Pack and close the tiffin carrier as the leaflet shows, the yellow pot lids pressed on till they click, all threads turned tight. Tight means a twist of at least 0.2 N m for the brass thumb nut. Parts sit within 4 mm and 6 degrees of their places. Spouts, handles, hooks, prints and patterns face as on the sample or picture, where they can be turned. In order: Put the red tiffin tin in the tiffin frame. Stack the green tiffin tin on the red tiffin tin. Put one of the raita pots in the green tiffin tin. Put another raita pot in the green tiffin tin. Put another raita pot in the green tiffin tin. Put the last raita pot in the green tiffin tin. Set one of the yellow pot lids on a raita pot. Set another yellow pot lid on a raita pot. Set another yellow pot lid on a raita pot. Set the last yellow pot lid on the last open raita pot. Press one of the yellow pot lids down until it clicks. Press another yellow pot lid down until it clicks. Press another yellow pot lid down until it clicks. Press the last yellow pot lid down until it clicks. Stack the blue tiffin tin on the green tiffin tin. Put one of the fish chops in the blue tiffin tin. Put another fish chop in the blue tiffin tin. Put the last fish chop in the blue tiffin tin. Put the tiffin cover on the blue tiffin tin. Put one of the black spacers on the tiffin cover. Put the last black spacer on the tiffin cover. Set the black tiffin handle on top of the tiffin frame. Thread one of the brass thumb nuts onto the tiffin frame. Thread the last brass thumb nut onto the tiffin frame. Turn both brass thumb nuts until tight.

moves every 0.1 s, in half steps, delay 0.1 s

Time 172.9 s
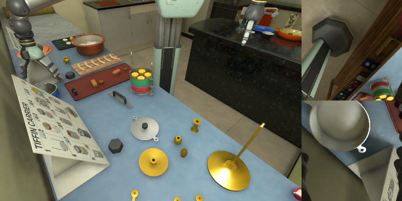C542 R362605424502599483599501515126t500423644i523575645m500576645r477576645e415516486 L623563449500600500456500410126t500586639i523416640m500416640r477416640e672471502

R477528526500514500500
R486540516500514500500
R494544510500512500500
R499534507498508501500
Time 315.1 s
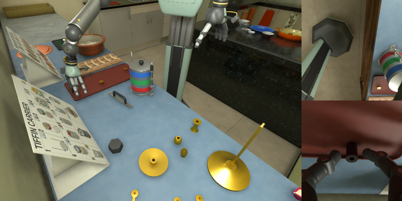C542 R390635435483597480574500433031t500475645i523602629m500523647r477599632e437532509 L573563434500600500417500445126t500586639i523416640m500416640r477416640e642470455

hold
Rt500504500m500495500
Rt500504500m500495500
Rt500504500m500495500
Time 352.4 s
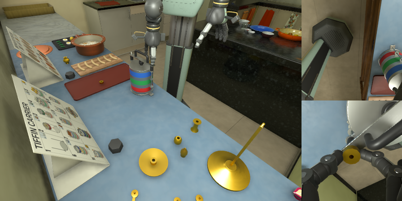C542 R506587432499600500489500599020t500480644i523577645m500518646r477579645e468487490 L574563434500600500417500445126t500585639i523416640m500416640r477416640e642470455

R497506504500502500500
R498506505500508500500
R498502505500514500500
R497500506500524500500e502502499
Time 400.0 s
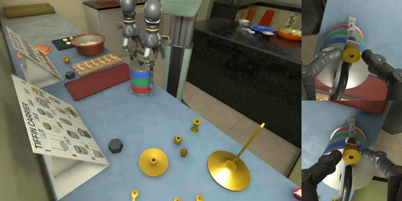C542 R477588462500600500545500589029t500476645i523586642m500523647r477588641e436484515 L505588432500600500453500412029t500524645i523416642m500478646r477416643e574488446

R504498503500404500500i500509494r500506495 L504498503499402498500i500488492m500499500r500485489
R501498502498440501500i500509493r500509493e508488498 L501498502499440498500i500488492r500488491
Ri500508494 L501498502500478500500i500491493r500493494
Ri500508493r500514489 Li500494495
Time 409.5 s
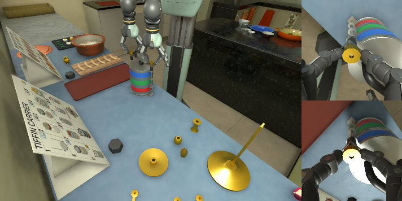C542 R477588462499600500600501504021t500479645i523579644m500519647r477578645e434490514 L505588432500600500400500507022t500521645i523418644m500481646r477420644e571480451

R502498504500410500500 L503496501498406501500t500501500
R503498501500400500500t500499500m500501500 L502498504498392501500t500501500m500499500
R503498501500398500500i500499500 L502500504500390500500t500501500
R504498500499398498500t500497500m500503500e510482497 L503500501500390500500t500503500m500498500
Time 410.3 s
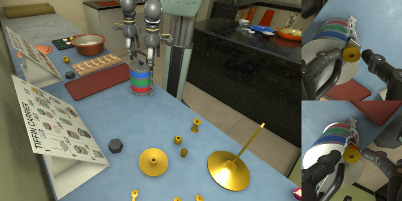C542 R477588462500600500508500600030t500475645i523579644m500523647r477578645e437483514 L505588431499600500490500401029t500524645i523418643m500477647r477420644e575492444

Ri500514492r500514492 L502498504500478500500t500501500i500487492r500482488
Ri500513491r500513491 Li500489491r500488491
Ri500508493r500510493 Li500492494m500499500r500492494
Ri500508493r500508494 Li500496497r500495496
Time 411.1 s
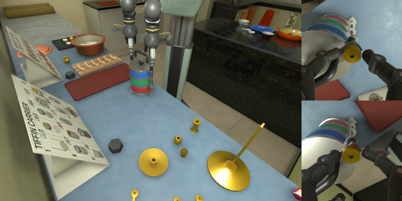C542 R477588462500600500491500600030t500475645i523602629m500523647r477601630e437482515 L505588432500600500508500400031t500525645i523399631m500476647r477397629e575493444

Rr500501499
hold
hold
R503498501500502500500t500504500m500496500 L505498502500502500500t500496500m500504500
R503500501500506500500t500505500m500494500 L505498502500508500500t500495500m500505500
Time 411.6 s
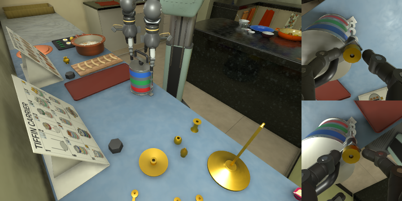C542 R477588462500600500492500600030t500475645i523603629m500523647r477602629e437482515 L505588432500600500508500400031t500525645i523398629m500476647r477397629e575493444

R503500501500518500500t500505500 L504498503500518500500t500495500m500505500
R503498501500534500500t500502499m500497499e503502496 L504498503500534500500t500499499m500503499
R503498501500562500500t500505498i500498501m500492497r500498502 L504498503500566500500t500496499i500502502m500507498r500501501
R503498501500588500500t500508497i500495504m500486495r500496504 L502498504501594502500t500492497i500506505m500512495r500505504e490474512
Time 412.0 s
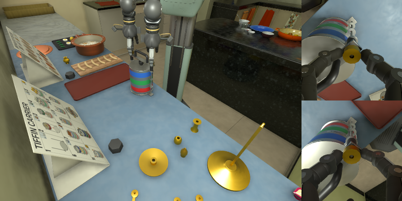C542 R477588462500600500512500599024t500478645i523603629m500520647r477602629e437482514 L505588431500600500487500401024t500522645i523398629m500480647r477397629e575492445

R503498501500600500500t500509497i500494505m500484494r500494505 L501498502501606502500t500490497m500514495r500508506
R501498502501602502500t500509497i500494505r500494505 L503498501500610500500i500506505r500507506
R501498502501602502500i500494505r500494505e497516495 L503498501500610500500t500490497i500506505r500506505
R501498502500602500500t500509497i500494505r500494505 L503498501501608502500i500507505r500507505
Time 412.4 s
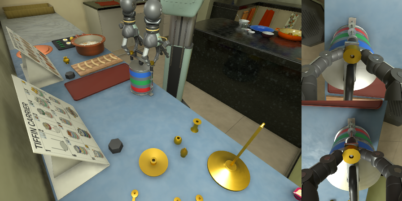C542 R478588462500600500576500565021t500479644i523596634m500518646r477597634e435486514 L505589432500600500420500440021t500521645i523404634m500482646r477404635e573486447

R501496502500602500500i500493505r500493505 L503496501501608502500i500507505
R502498504500596500500e498514496 L503496501501602502500i500507504e490486510
R502498504500560500500r500494504 L502498504500564500500i500507504r500505503
Ri500496502r500494504 L504498503498522501500i500506504r500506503
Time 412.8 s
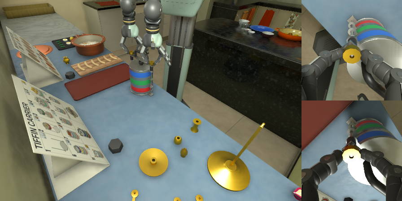C542 R477588461500600500600500499021t500479644i523589640m500518646r477590639e434490514 L505589431500600501401500512021t500521645i523412640m500482646r477411640e571481450

Ri500496502r500494503 Li500506503r500506503
Ri500496502r500497502 Lr500505503
R502498504501496502500t500507498m500489496 L503498501500496500500t500493498i500501500m500510497
R502498504501484502500t500502499i500501500m500496499r500502499 L503498501500482500500t500498499i500497499m500503499r500499500
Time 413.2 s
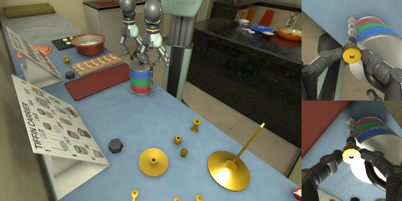C542 R477588461500600500600500496021t500479644i523585642m500518646r477584643e434490515 L505589431500600500401500516021t500521645i523419644m500482646r477417643e571480451

R504498503498464501500t500499500i500502499m500501500 L502496504500464500500t500501500m500499500r500498499
R504498503498434501500r500501499 L502498504500432500500i500498499
R501496502500408500500t500499500m500501500 L504498503500404500500t500501500
R503496501500398500500t500499500e512482496 L503498501500392500500t500501500m500500499r500499499
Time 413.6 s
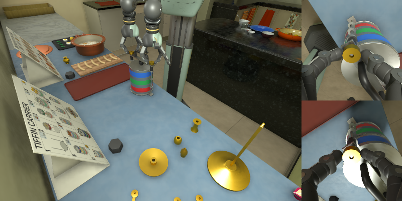C542 R477588462499600500594500533025t500478645i523586641m500520647r477585642e434489514 L505588432500600500403500477025t500522645i523415642m500480646r477416643e572483449

R503498501500398500500t500497500m500502500 L503498501500392500500t500503500m500498500
R504498500500398500500t500498500 L504500503500392500500
R503498501500398500500e510482497 L503500501499390498500t500502500
R501498502500396500500i500507495m500502500r500508495 L501500502499390498500i500493495m500499500r500493495
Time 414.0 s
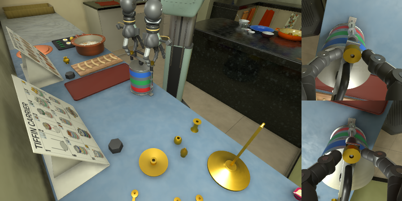C542 R478588461500600500544500590028t500476645i523587641m500522647r477586641e436485514 L505588431499600500451500413028t500524645i523415642m500478646r477415642e575490445

R504498503500404500500i500511492r500512492 L502498504497400499500i500488492m500499500r500488492e496508500
R504498503500442500500i500512491r500512491 L504498503500438500500i500487491r500487491
R504498503498480501500t500499500i500510492r500509493 L504496503500478500500i500489492m500499500r500490493
Ri500507495 L504500503500496500500i500493494r500493494
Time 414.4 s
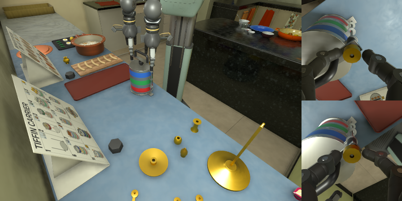C542 R478588462500600500490500600030t500476645i523597634m500523647r477597634e438482514 L505588431500600500508500400030t500525645i523404635m500477646r477404634e575492445

R501498502500500500500 Li500495496r500495496
Ri500502498r500504496
hold
Rt500501500m500498500 Lt500498500m500501500
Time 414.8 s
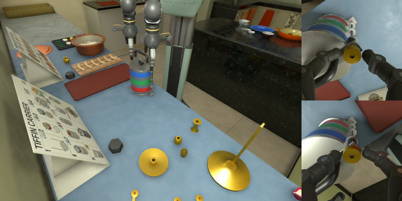C542 R477588462500600500490500599031t500475645i523602630m500523647r477600631e438482514 L505589432500600500508500400030t500525645i523398629m500477646r477398629e575493445

R504500503500504500500t500504500i500501499m500494500 L503498501500504500500t500495500m500504500
R504500503500508500500 L501498502500508500500
R501498502500518500500t500504500 L501498502500518500500t500495500m500504500
R501498502500534500500t500502500m500498499 L504498503500534500500t500499499m500502499
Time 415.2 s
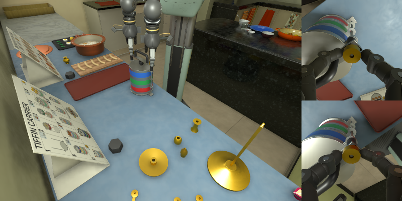C542 R477588462500600500494500600024t500477645i523603629m500520647r477598633e437482514 L505589431500600500504500400025t500522645i523398630m500480646r477398629e574493445

R503498501500564500500t500503499i500499502m500493497r500503497e498510496 L504498503500564500500t500495498i500501501m500507497r500503502
R503498501500590500500t500506498i500496503m500488495r500501499 L502498504501594502500t500492497i500505504m500513496r500506505
R503498501500602500500t500509497i500494505m500484494r500497502 L503498501501608502500t500491497i500507506m500513496r500506505e490470515
R503498501500604500500i500494505r500495504 L503498501501610502500t500490497i500507506r500506505
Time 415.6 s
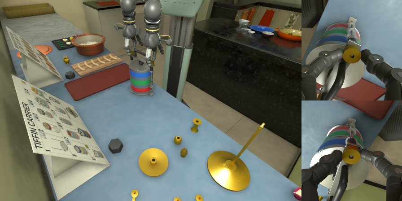C542 R477589462500600500555500584022t500479644i523599632m500518646r477596635e436485514 L505589432500600500442500419022t500521645i523401633m500481646r477402633e573487447

R501496502500604500500i500494505r500495504e497518495 L501496502500608500500i500506505m500513496r500506505
R501498502500606500500i500494505r500497502 L501496502500610500500i500507505r500507505
R501498502501604502500i500493505r500498501 L503496501501610502500i500506504r500507504
R501498502501596502500i500493504r500498501e500514496 L504498503501600502500m500514495r500506504e493488508
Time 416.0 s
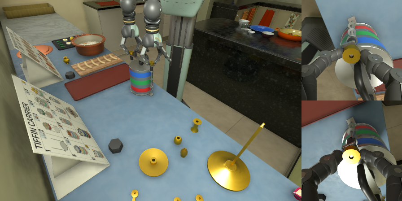C542 R477589462500600500596500529021t500479644i523594636m500518646r477590639e434488515 L505589432500600501402500478021t500520645i523408638m500481646r477408638e571482450

R503496501500560500500i500493504r500497502 L504498503499562503500i500504502r500507504
R502496504500522500500i500493504r500495503 L503496501500522500500i500505503r500507504
R502498504i500493504
Ri500493504r500497501 Li500505503r500504502
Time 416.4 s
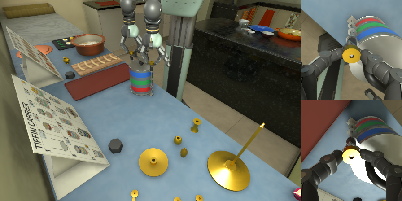C542 R478588462500600500600500493021t500479644i523586641m500518646r477587641e434490514 L505589431500600501401500516021t500520645i523414641m500481646r477416643e570480451

R501498502500496500500t500506498i500496502m500489497 L504498503498496501500t500493498i500503501m500510497
R501496502500482500500t500502499i500501499m500496499r500501499 L504498503498482501500t500498499i500499500m500504499r500499500
R502496504498464501500t500499500i500504498m500501500r500502499 L503496501500464500500t500501500i500497498m500499500r500498499
R502498504498434501500 L501498502500432500500
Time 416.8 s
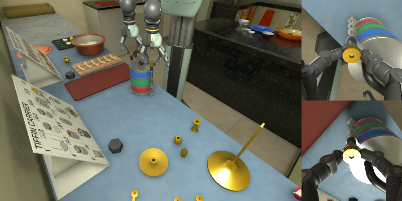C542 R477588462500600500600500507023t500478644i523582643m500519647r477585642e434490515 L505588431500600500400500502023t500521645i523414642m500481646r477417643e571481450

R503498501500410500500t500499500e511484494 L502498504500404500500t500501500i500498499m500499500
R503498501500398500500t500498500i500501499m500500499 L504498503500392500500t500501500i500498499
R503498501500396500500t500497500m500502499 L503500501498392501500t500503500m500498500
R503498501500396500500e512482496 L503500501498392501500i500497498
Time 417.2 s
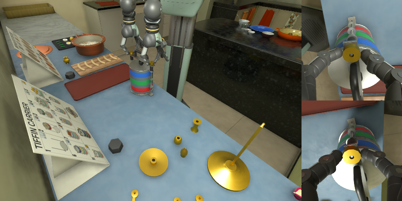C542 R477588462500600500576500565025t500477645i523585642m500520646r477586641e435487515 L505588431500600500420500440026t500522645i523415642m500479647r477417643e573486448

R503498501498396501500 L504498503500392500500t500502500i500497498
R504498503498396501500t500500501i500506497m500502500r500505497 L504498503500390500500i500496497r500492495
R504498503500404500500t500500501i500512493m500501501r500511493 L502500504499398498500t500501500i500489492r500487492e493514499
R502498504500440500500i500513491r500513491 L501500502499436498500r500487491
